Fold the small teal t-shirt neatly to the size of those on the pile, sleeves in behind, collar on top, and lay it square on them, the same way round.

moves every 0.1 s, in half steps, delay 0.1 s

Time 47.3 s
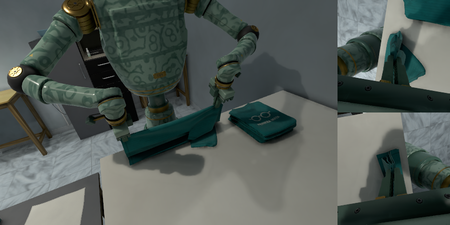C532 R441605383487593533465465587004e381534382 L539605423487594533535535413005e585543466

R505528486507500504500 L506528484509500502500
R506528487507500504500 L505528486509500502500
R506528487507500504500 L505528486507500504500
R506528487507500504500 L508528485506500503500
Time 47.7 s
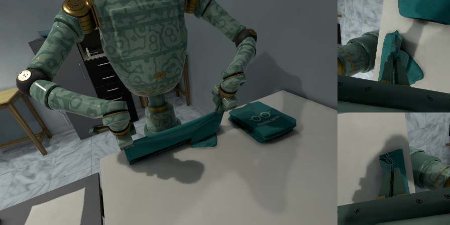C532 R443611379484591539466458584004e387537381 L541611419484591539534542416005e581546462

R505528486506500503500 L508528485506500503500
R506528484504500501500 L505528486504500501500
R506528484504500501500 L505528486504500501500
R506526484504500501500 L508526485504500501500
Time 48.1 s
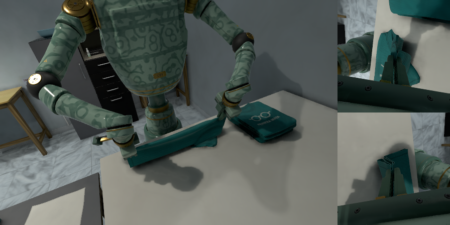C532 R444618376482588543467453582004e394540381 L542618416482588543533547418005e576548457

R508522483504500501500 L508524483504500501500
R507520480 L507520480
R509518478501500501500 L509518478501500501500
R509516478503500503500 L509518478501500501500
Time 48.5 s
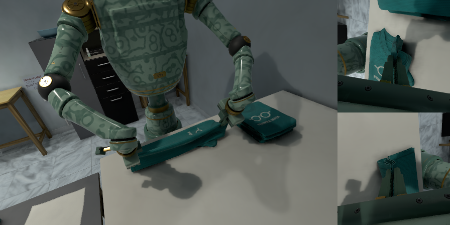C532 R446623372482587546467450580004e401543381 L544623412482587546533550420004e571550453

R509516478 L509516478501500501500
R510518480 L509516478501500501500
R509518481500500500500 L507516480
R506516481501500501500 L508518483501500499500
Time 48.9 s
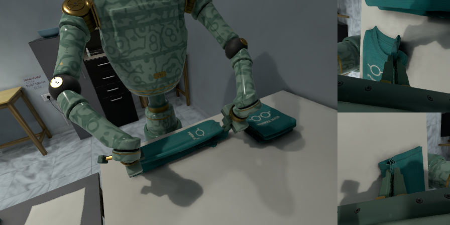C532 R448627367481586548468448579004e410545381 L546627407480586548532552421004e565550447

R506516484 L508518483
R506516484 L506516484500500500500
R505514486500500500500 L505514486501500501500
R506512487 L504514487
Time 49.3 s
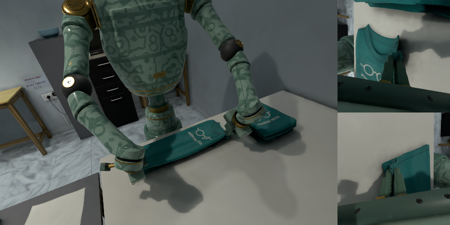C532 R449631363480585549468447579004e419546382 L547631403480585549532553421005e559550441

R505512488500500500500 L504512487
R505512488 L504512487
R504510493 L504510493
Le460482469
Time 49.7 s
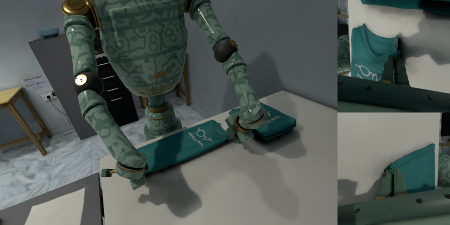C532 R450634360480585549468447579004e429546383 L548634400480584549532554422005e550547433

hold
R500500500
Re517500502
R500498500501500501500e513498501
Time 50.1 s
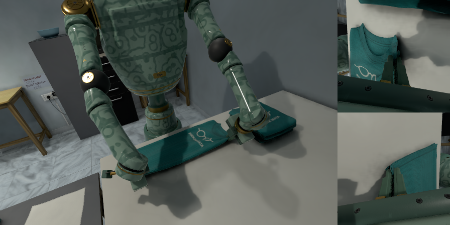C532 R451634360480585549468447579004e433545384 L549634400480585549532553422005e545544429

R500498500e507500501 L500500500
Le494498495
hold
L500498500
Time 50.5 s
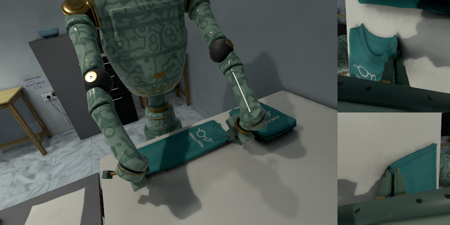C532 R451634360480585550468447578004e435545385 L549634400480585549532553422005e545545429

Re491502498
hold
hold
hold
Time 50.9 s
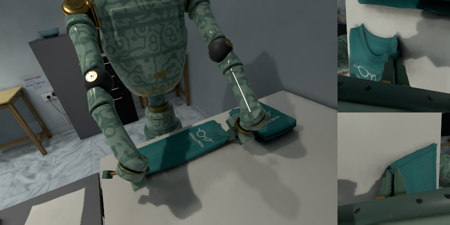C532 R451634360480585549468447578004e435545385 L549634400480585549532553422005e545545429

hold
hold
R501498496499500499511 L501498496499500499511
R502498491494498497521 L502498491496500499521e509504505
R504498490493498496500 L502498489494500497500e526512518
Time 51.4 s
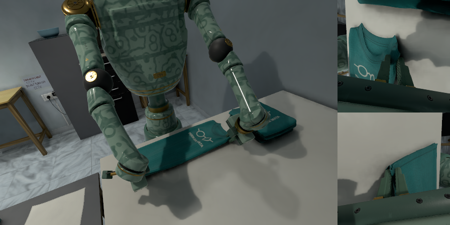C532 R451634359480585549468448579023e435545385 L549634399481585549532552421025e545545429

R501498493493500496500 L502498491493500496500e541518529
R502496491493502496500 L504498493491500498500e538514529
R504496490490500496504 L505496491491500498505
R506494487490500496500 L506492487490500496500
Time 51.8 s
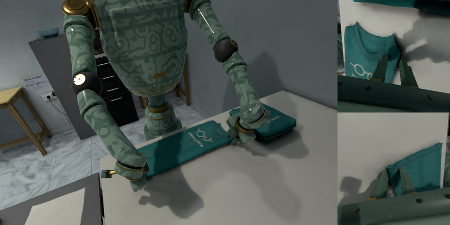C532 R452634357482588543466453582029e426545382 L550634397482588544533547418031e552547434

R508490485488500495504 L508488485487500494504
R506482484485500492500 L506484484484500494500
R505476486483500492506 L506476487484500494506
R502468491481500491500 L502468491481500494500
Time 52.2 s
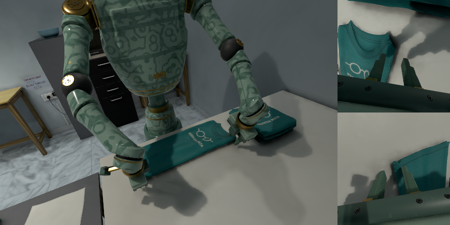C532 R453631354486593534464463586039e419544381 L551631393486593535535537414040e559549439

R501464499480502493510 L500464497480502493510
R503472511486506495500 L492472500484506497500
R507484522493512499500 L486482498492510500500
R510490531494516500500 L481490497494516503500
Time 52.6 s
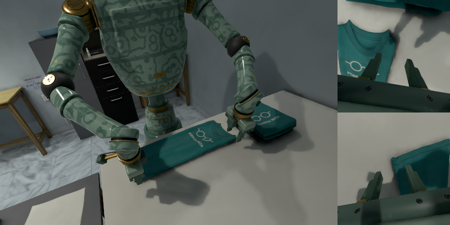C532 R454624355491597523466475591049e405542379 L550625393491597523534525409051e569549448

R513488533493518502500 L478488494493520502500
R513484539493522502500 L474486496492522503500
R515484540492524503500 L473486494492524503500
R516486544490526502500 L471486493490526502500
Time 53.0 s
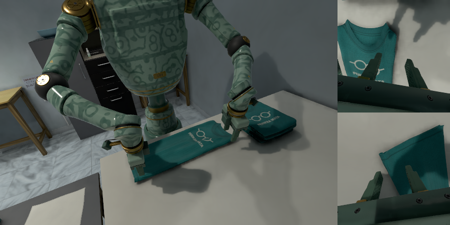C532 R456622362493598519481480596049e400541380 L546622392492598519519520404051e569549449

R518484546492528500500 L467484492490528502500
R518484549492530500500 L466484493492528503500
R520484550493530502500 L464484492493530502500
R524486551493532502500 L463484491492532500500
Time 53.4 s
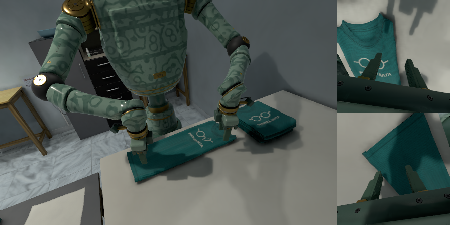C532 R461618374495599513505488599049e396541381 L537618390495599513495513401051e568549448

R524486551492534500500 L463486491490534502500
R524488554492534500500 L463488491490534502500
R525488552492536500500 L460490491493534502500
R525490550493536499500 L460490491494536500500
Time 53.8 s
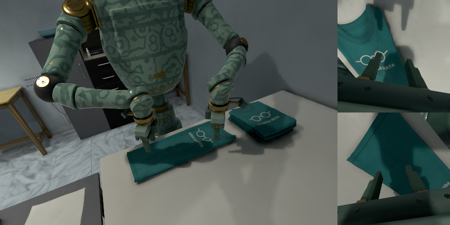C532 R466616384497600508526493596049e397543382 L530616388497600508473507404051e567550447

R527494548494536500500 L460492491493536499500
R528496550494536500500 L458494489493536502500
R528496547496536499500 L461498489494534500500
R528498544496536499500 L463500491494534500500
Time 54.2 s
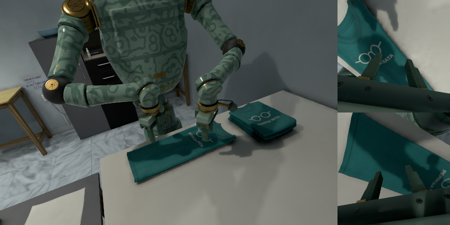C532 R471615394498600504551497586049e401546383 L521615386498600505448503415051e563550444

R528500544496534499500e532514507 L461500492496534499500
R526502540497532500500 L463502493497534500500
R527504535499532499500 L464504492497532500500
R527504533499532499500 L466504490497530500500
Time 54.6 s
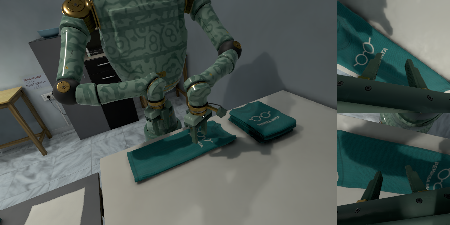C532 R477615403499600502571499570049e407549385 L513615384499600502428501431051e558551441

R526504531497530500500 L467504492497528500500
R524506527497526500500 L470506494499526501500
R524506524499524499500 L470506494499526501500
R522504520501524499500 L476504494500522500500
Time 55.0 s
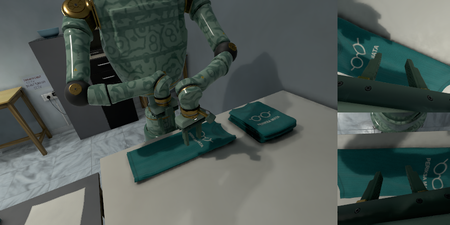C532 R483616409500600500585500553049e414553388 L506617382500600501415500447051e553551438

R521504516500522500500 L477504496500520500500
R516504512500518500500 L480504495500518500500
R515502511500512500500 L484502497499514501500
R507500507499508499500 L490500499499508501500
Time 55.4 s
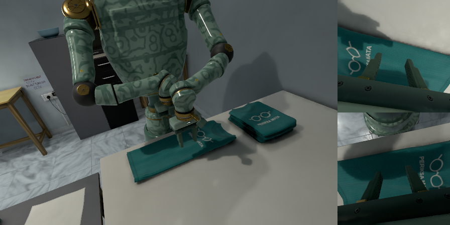C532 R487617412500600500592500540049e418555391 L502618381500600501408500461051e548551436

R503500503
R500500500500500500500
L500500500
hold
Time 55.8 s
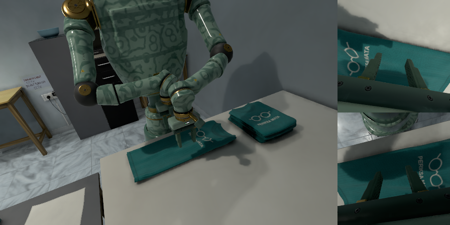C532 R488618413500600500593500538049e419556392 L501618381499600500407500463051e548551436

L500500500
R499510501e499512501 L500510500e500508497
R499526501e497532503 L499528501e501526496
R499542501e497548503 L500542500e504540496
R500550500e499554504 L500550500e504546496
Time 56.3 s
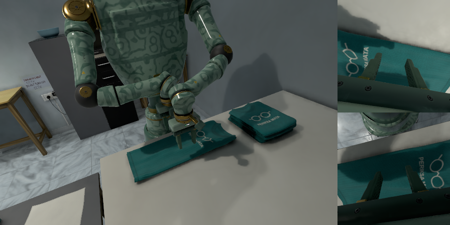C532 R488620413500600500593500538049e419559392 L501621381500600500407500463051e547553435

R500550500e499552504 L500548500e503544494
R501544501e499550501 L500542500e505542494
R500528500e500546497 L500528500e511538491
R500510500e500532497 Le511524491
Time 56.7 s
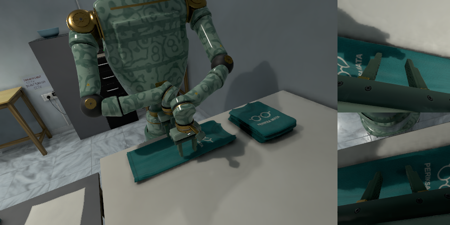C532 R488631413500600500593500538049e419570393 L501631381499600500407500463051e548563434

hold
hold
hold
R500502500
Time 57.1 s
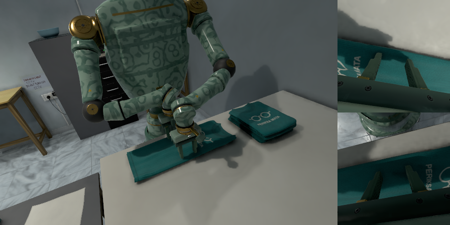C532 R488632413500600500593500538049e419574392 L501632381500600500407500463051e550566433

hold
R501502501 L500502503
R501504501 L500504506500500497500
R501506501 L502506504
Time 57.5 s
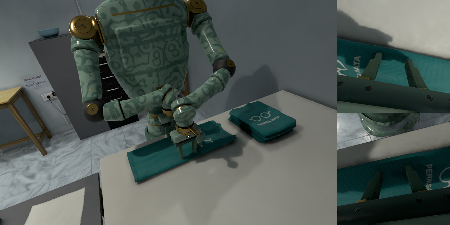C532 R488633413500600500593500538049e419574392 L501633381499600500407500463051e550566433

R500506500 L500506503
R500506500 L500506500
R499506501 L500506500
R499506501 L500506500
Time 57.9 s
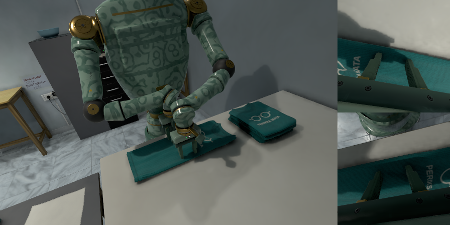C532 R488634413500600500593500538049e419574393 L501634381501600500407501463051e550566434

R500504500 L499506501
R500504500 L499506501
R500506500 L499506501
R500506500 L500506500
